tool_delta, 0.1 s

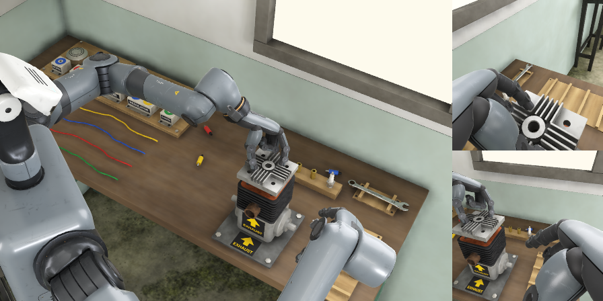R 195 940 683, -48 83 30, 54 0 84, 71, tips 16 -13 122, 29 105 124, 6 44 75, -13 40 66. L 118 994 930, 10 90 -43, -93 -7 -36, 31, tips 16 -14 124, 26 -77 125, 6 -45 63, -14 -43 57. Base. Camera 1219, 1 72 70, 100 -2 0

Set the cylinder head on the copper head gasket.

R501499500500500500499t500500500i500500500m500500500r500500500 L499500503500500498485t506467492i497530491m500500500r500500500 B500500500
